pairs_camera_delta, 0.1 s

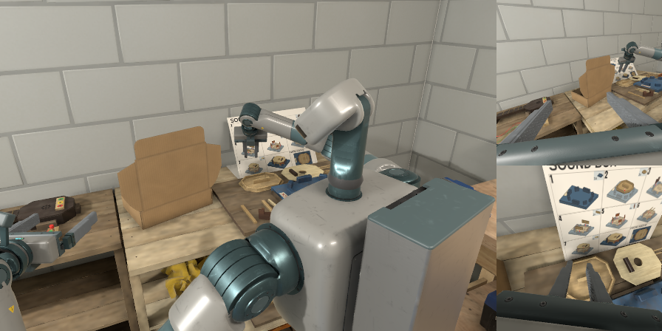R 12 -49 1505, 2 53 85, 100 -1 -1, 32. L -435 126 824, 2 -25 97, 100 -3 -3, 128. Base. Camera 737, -2 -91 -41

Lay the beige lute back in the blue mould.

R: position x=+7 y=+9 z=+3 rotation rx=-1.2 ry=+10.4 rz=+5.0 | L: position x=+0 y=+0 z=+0 | base forward=+0 left=+0 turn_left=+0.0
